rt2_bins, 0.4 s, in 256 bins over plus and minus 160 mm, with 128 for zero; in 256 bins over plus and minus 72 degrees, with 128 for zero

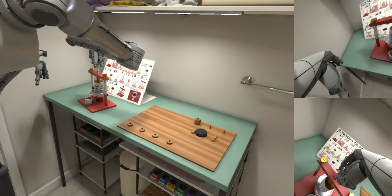R 592 31 1101, -1 1 -100, 100 -8 -1, 20, tips 16 32 134, 26 69 135, 6 68 134, -10 44 65. L 370 238 1031, 0 0 -100, -82 -57 0, 104, tips 9 10 133, 25 -112 135, 6 -113 135, -11 -113 131. Base. Camera -315 -719 1370, 84 38 -38, 43 -90 3

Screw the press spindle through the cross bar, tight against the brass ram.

0 128 127 130 128 128 194 198 127 124 128 128 131 128 128 130 129 128 128 128 128 127 128 128 128 128 0 128 128 128 128 128 128 128 128 128 128 128 128 128 128 128
